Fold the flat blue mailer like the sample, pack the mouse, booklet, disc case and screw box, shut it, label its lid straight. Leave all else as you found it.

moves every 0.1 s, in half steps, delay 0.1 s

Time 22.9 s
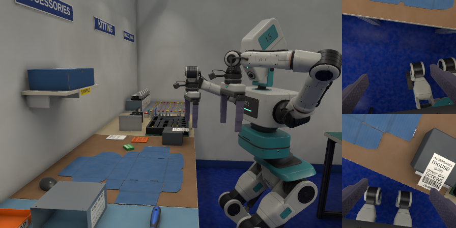C512 R527580552500600500480500598128e539531624 L561564483500600500480500598128e626503446

hold
R500496500 L500496500
R500488500e500488500 L500488500e500488500
R500478500e500476500 L500478500e500476500
R500468500e500466500 L500468500e500466500
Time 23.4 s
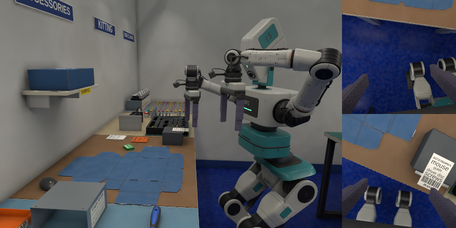C512 R527577552500600500480500598128e539528624 L561562483500600500480500598128e626500447

R500458500e500460500 L500458500e500460500
R500448500e502454499 L500448500e501456502
R500450500e502456499 L500450500e501458502
R500458500e500460500 L500458500e501460502
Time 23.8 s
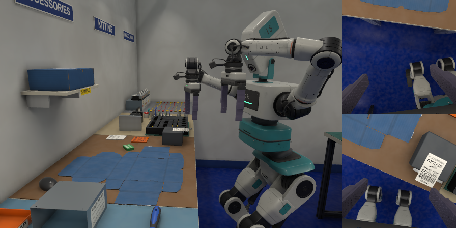C512 R527568552500600500480500598128e539521623 L561552483500600500480500598128e626493447

R500464500e500462500 L500464500e500462500
R500464500e500462500 L500464500e500462500
R500464500e500464500 L500464500e500462500
R500464500e498464501 L500464500e500462500
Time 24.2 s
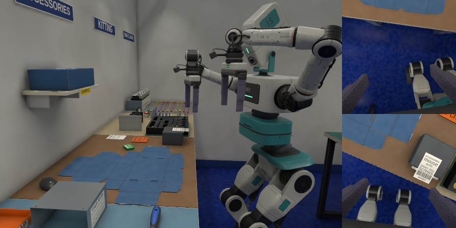C512 R527560552500600500480500598128e539512623 L561544483500600500480500598128e626484447

R500462500e500462500 L500462500e500462500
R500462500e500462500 L500462500e499462498
R500462500e500460500 L500462500e499460498
R500458500e500458500 L500458500e500458500
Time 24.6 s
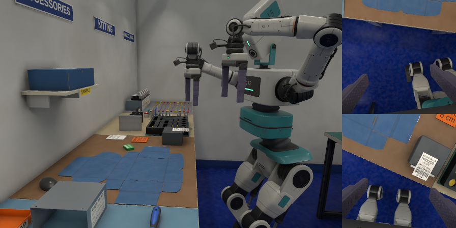C512 R527551552500600500480500598128e539504623 L561535483500600500480500598128e626476447

R500458500e500458500 L500458500e500458500
R500460500e500460500 L500460500e500458500
R500460500e500460500 L500460500e500458500
R500458500e500458500 L500458500e500458500
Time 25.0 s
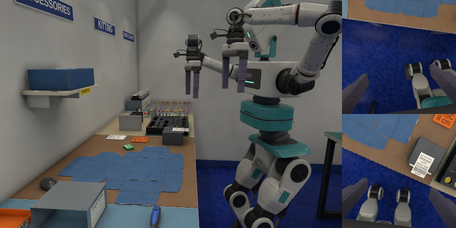C512 R527542552500600500480500598128e539494623 L561526483500600500480500598128e626466447

R500460500e500458500 L500458500e500458500
R500466500e499462503 L500466500e499462498
R500476500e499470503 L500478500e499468496
L500488500
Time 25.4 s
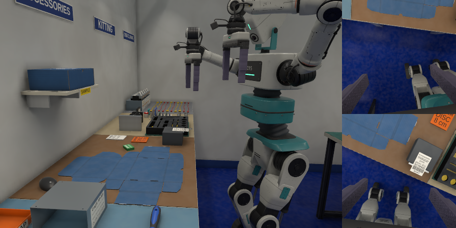C512 R527533552500600500480500598128e539484624 L561517483500600500480500598128e626456447

R500498500
L500500500
hold
hold
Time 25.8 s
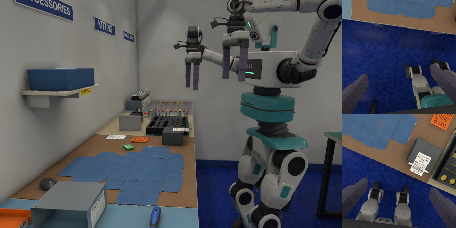C512 R527533552500600500480500598128e539484624 L561517483500600500480500598128e626455446

R500498500
B500500503
B500500511
B500500523
B500500534
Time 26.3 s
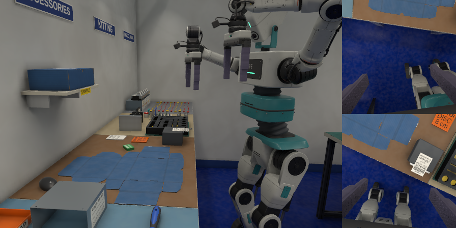C512 R527533549500600500478500598128e538484622 L562517481500600500478500598128e628455446

R501500497 L501500497 B500500544
B500500553
B500500561
L502498499 B500500568
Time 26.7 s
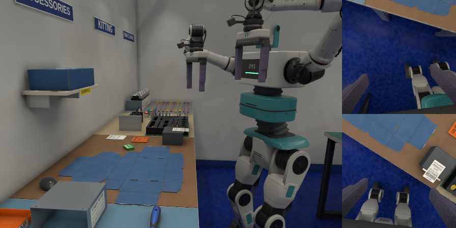C512 R530533533500600500464500593128e531484609 L575517471500600500464500593128e643455446

B500500572
R501498497 L502500499 B500500575
B500500576
B500500576
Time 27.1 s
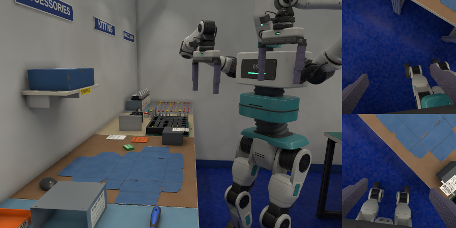C512 R540533510500600500444500583128e524484584 L598517460500600500444500583128e669455451

B500500574
B500500570
B500500564
B500500557
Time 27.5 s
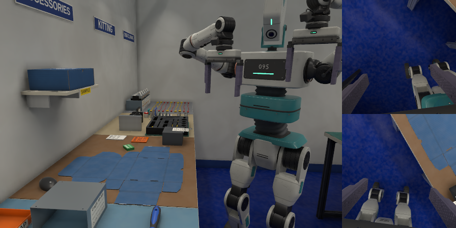C512 R554533490500600500427500568128e522483558 L622517454500600500427500568128e694455461

R498500501 B500500549
B500500540
L498500501 B500500529
R499500503 B500500518
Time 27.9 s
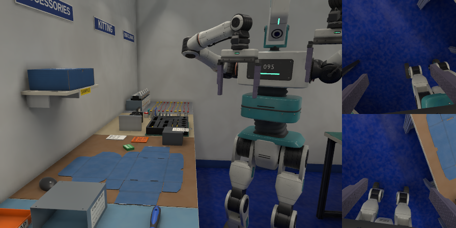C512 R565533479500600500418500557128e524483540 L638517453500600500418500557128e709455471

hold
R498500501 L497498499 B505500501
B514500499
L497502497 B524500500
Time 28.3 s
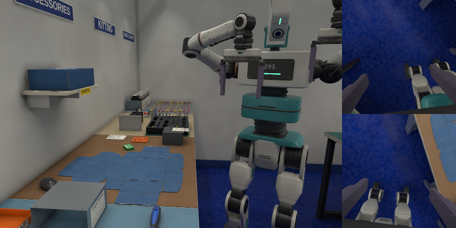C512 R566532476500600500417500555128e523484535 L638517451500600500417500555128e710455471

B533500500
B541500500
B548500500
B555500500
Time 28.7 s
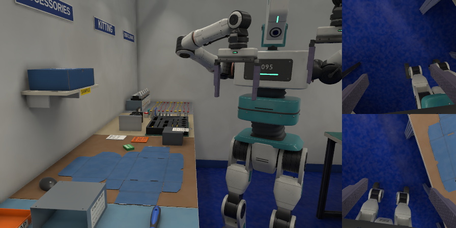C512 R557533464500600500417500555128e516484525 L630517439500600500417500555128e703455462

B560500500
B564500500
L500500500 B566500500
B567500500
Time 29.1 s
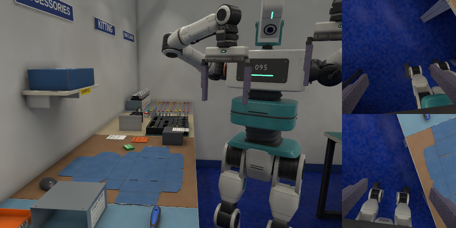C512 R542533441500600500417500556128e502484503 L615517416500600500417500555128e689455440

B566500500
B564500500
B561500500
B557500500
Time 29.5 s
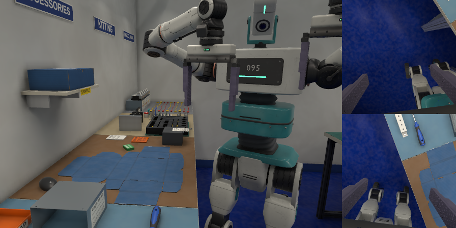C512 R526533416500600500417500555128e486484479 L598517392500600500417500555128e672455415

B551500500
R501500502 B544500500
B536500500
B527500500
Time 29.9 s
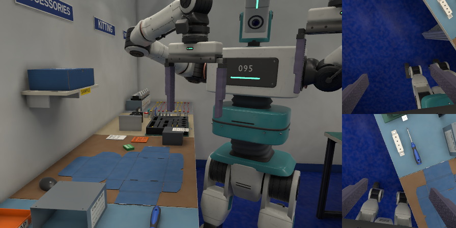C512 R513533397500600500417500555128e471484456 L585517372500600500417500555128e657455393

B518500500
B508500500
B502500497
B499500490
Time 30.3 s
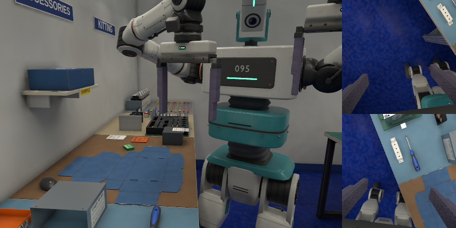C512 R510533393500600500417500556128e468484453 L582517368500600500417500556128e654455388

B500500481
B500500472
L497500499 B500500463
R498500501 B500500455
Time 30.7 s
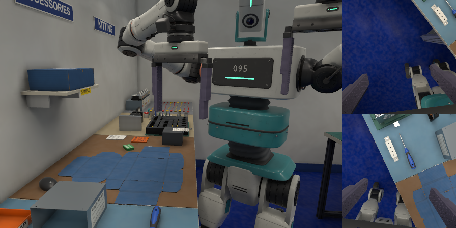C512 R503533399500600500422500562128e466484462 L573517368500600500422500562128e647455383

B501500447
R498500501 L498500501 B501500440
B500500435
L498500501 B500500430
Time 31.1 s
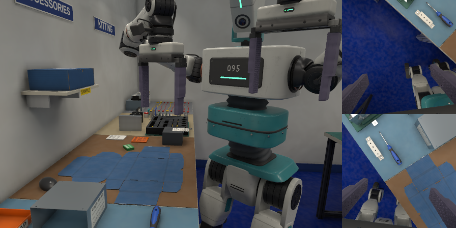C512 R491533412500600500432500574128e465484477 L556517371500600500432500574128e634455375

B500500426
R499500503 B500500423
B500500422
B500500421
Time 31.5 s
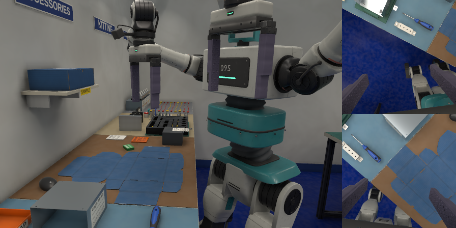C512 R479533434500600500451500587128e467484503 L532517379500600500451500587128e609455365

B500500421
B500500422
B500500424
B500500427
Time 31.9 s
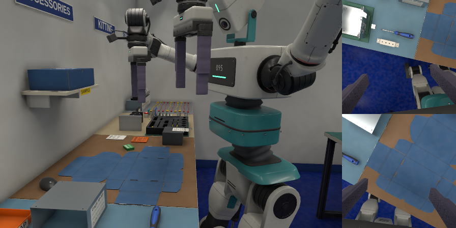C512 R471533460500600500474500596128e477484530 L509517394500600500474500596128e580455362

B500500432
B500500438
R501500497 B500500444
B500500451
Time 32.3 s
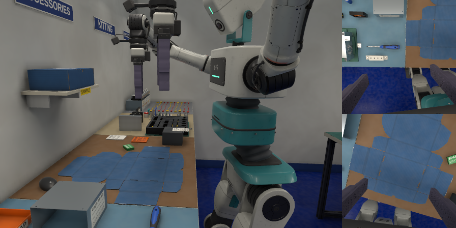C512 R469533483500600500494500600128e490484550 L493517410500600500494500600128e555455364

B500500459
L502500499 B500500467
B500500475
R499500498 L501500497 B500500484
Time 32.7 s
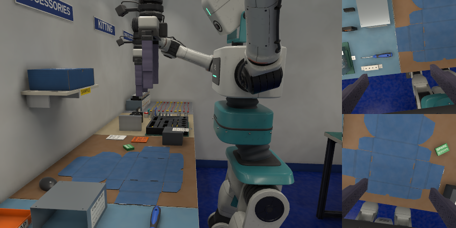C512 R471533496500600500506500600128e500484561 L486517421500600500506500600128e541455368

hold
hold
hold
hold
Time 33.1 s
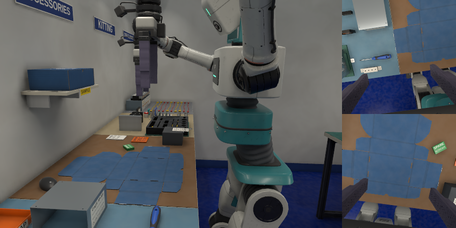C512 R471533497500600500508500600128e502484563 L485517422500600500508500600128e538455369

R500500500
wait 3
R502502495497502499500
R508506486494504496500
R515510477488508492500e500506504
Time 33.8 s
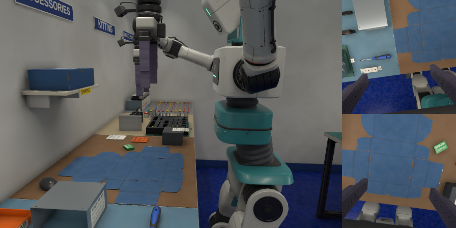C512 R472533496501600498509502600128e502484563 L485517422500600500508500600128e538455369

R523512466482512487500e501506508
R529512457478516482500e499510509
R535512446474520478500e497516508
R540508436470526473500e498518511
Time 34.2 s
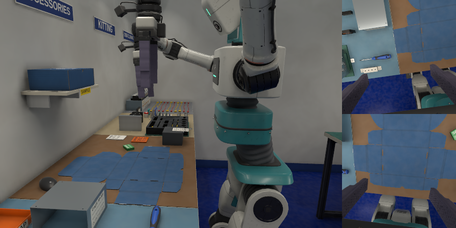C512 R477536488511598484520514597128e502486564 L485517422500600500508500600128e538455369

R545500427468532465500e499522513
R548490424466536460500e499522515
R544478419465542451500e500524517
R539464417464548443500e500528517
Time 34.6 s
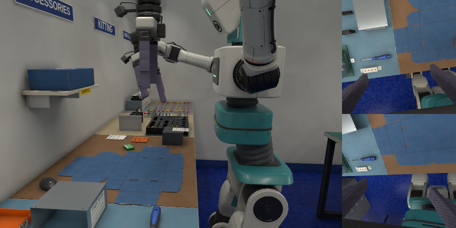C512 R487535472528585455549527583128e502490567 L485517422500600500508500600128e538455369

R528450417465552434500e501532519
R513440420468558427500e501534519
R491430426469562418500e504530522
R468426437470564409500e503534520
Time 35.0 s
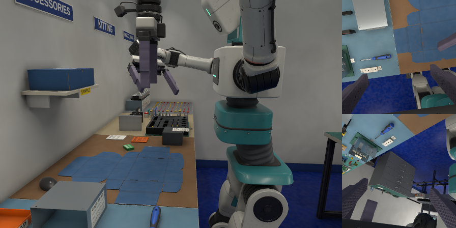C512 R491523453538551423588507547128e502496571 L485517422500600500508500600128e538455369

R443428451473564401500e507532523
R421436466478564395500e505534519
R405452480481562392500e508530522
R395468495482560389500e510520522
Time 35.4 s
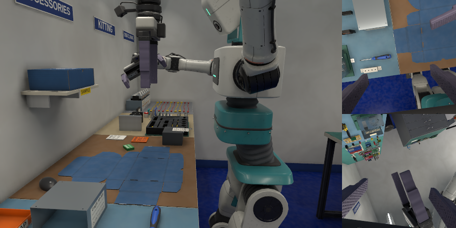C512 R477508444516511402581442507128e503502575 L485517422500600500508500600128e538455369

R392490509481558387500
R391510522480558386500
R396538537480556384500
R407566548480556386500
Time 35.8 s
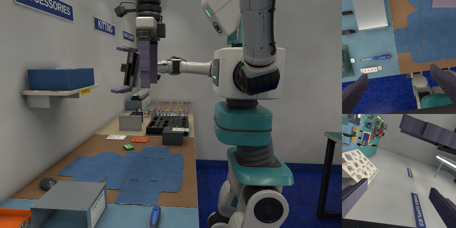C512 R453508447475499403507400499128e505506579 L485517422500600500508500600128e538456369

R421590557481558387500
R440610568482558389500e508508514
R462624576485560392500e509500514 Le499494498
R487632580486562396500e510508515
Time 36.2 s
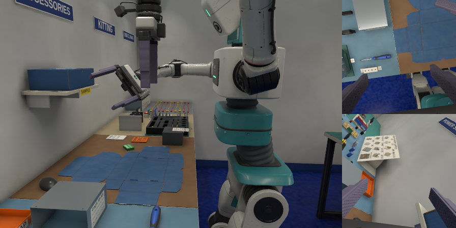C512 R438529461443522421434430528128e507510582 L485517422500600500508500600128e538456369

R515640584490562401500e509510514 Le500500500
R535636587494560410500e509508512
R557630588499560417500e509508512
R573614586505560423500e505500509
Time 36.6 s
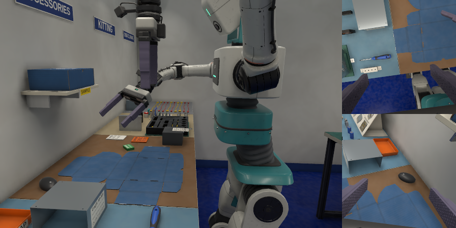C512 R443560480442561446426489567128e509513586 L485517422500600500508500600128e538455369

R586602585509556428500
R590586581513552437500
R595572577516548445500
R593556572518544451500
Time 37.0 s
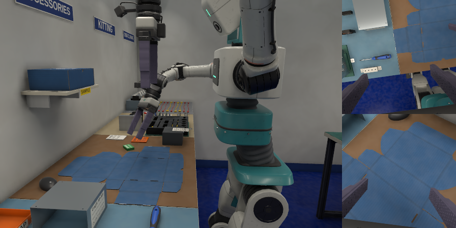C512 R463581498463588471463515592128e511514588 L485517422500600500508500600128e538455369

R587542566518538457500
R578530558518534463500
R570520550517528470500
R559514544515522477500
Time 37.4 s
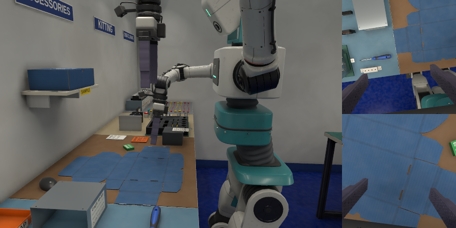C512 R482590511487599490495510599128e513515590 L485517422500600500508500600128e538455369

R547508534513516482500
R534504523510512486500
R521502516507508491500
R509502507
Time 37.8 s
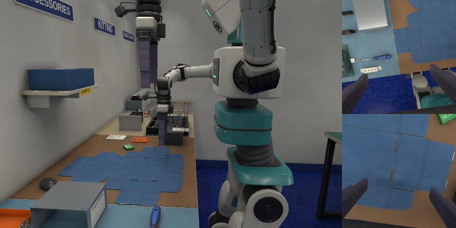C512 R492591518499600499508501600128e514515591 L485517422500600500508500600128e538455369

R503500501
hold
hold
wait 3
L498500494500498500500
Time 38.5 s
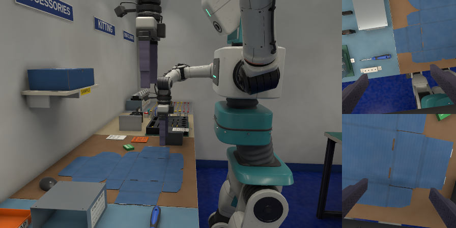C512 R492591519500600500508500600128e514515591 L485517422500600500508500600128e538455369

L497502486501494502500
L495502476501492502500
L496504467501488504500e520504484
L495506459501484504500e526506479
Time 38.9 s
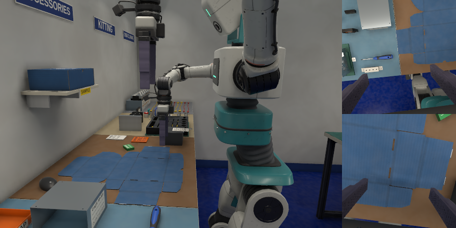C512 R492591519500600500508500600128e514515591 L484517418499600500503500600128e539457367

L496508450501482504500e527516475
L496512444503480503500e530522472
L496516439505478502500e534526470
L499522436506476504500e535532468
